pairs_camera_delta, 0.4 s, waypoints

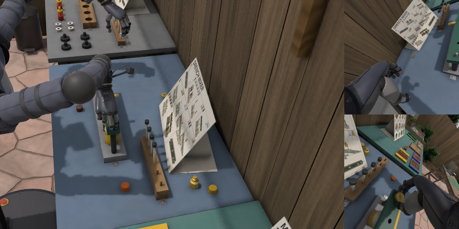R -221 34 1417, -5 76 64, 26 63 -73, 20, tips 11 28 124, 25 62 126, 7 63 125, -10 43 56, -22 42 51. L -261 -391 1807, -6 77 64, -92 -29 26, 58, tips 15 -10 124, 21 -83 126, 4 -83 126, -13 -83 122, -27 -85 109. Base. Camera 1129, 5 -76 -64

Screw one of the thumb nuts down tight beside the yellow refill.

R: position x=+1 y=-1 z=+0 rotation rx=-1.2 ry=+17.5 rz=+15.0 grip=-16 thumb thumb_x=+16 thumb_y=+29 thumb_z=-11 index index_x=-3 index_y=-16 index_z=-6 middle middle_x=-1 middle_y=-13 middle_z=-5 ring ring_x=+0 ring_y=+0 ring_z=+0 little little_x=+1 little_y=+0 little_z=+0 | L: position x=+1 y=+0 z=+1 rotation rx=+0.1 ry=-0.1 rz=+0.1 grip=+1 thumb thumb_x=+0 thumb_y=+0 thumb_z=+0 index index_x=+0 index_y=+0 index_z=+0 middle middle_x=+0 middle_y=-1 middle_z=+0 ring ring_x=+0 ring_y=-1 ring_z=+0 little little_x=+0 little_y=+0 little_z=+0 | base forward=+0 left=+0 turn_left=+0.0
